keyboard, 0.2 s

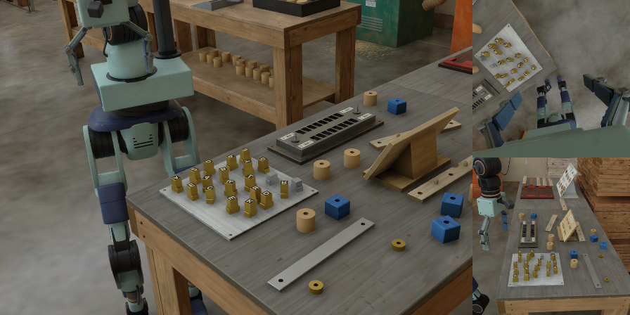R -290 399 1150, 0 100 0, -94 0 -33, 138. Base. Camera 704, -3 47 88, 100 7 0

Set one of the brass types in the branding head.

B -2 8 -0.6
